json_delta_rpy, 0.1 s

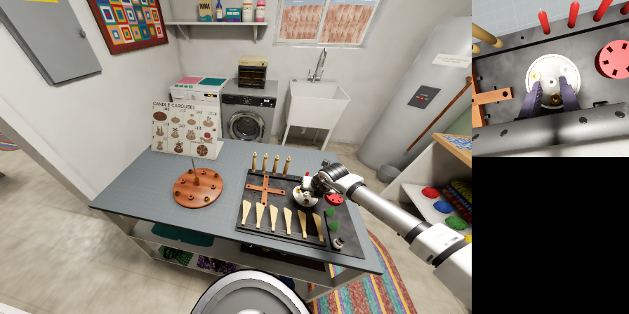R 723 -199 888, 43 1 -90, 0 -100 -1, 29. Base. Camera 252 18 1447, 73 16 -66, 21 -98 0

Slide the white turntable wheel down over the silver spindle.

{"arm": {"position": {"x": 0.4, "y": -0.1, "z": -4.2}}}
